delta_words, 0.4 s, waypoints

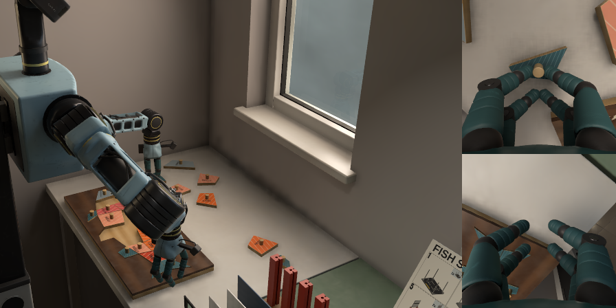R -133 974 1224, 0 100 0, -46 0 -89, 23, tips 19 -19 131, 19 20 131, -19 20 131, -19 -20 131. L -263 1025 1887, 0 100 0, 22 0 -98, 10, tips 19 12 131, 19 -14 131, -19 -6 132, -19 7 131. Base. Camera 1872, 1 44 90, 100 -3 0

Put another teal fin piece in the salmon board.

R right 0 tipaway 0 close 1t500499500i500501500m500501500r500499500 L right 1 up 20 near 1 cw 1 close 10t500492495i500513494m500515492r500486493 B500500500
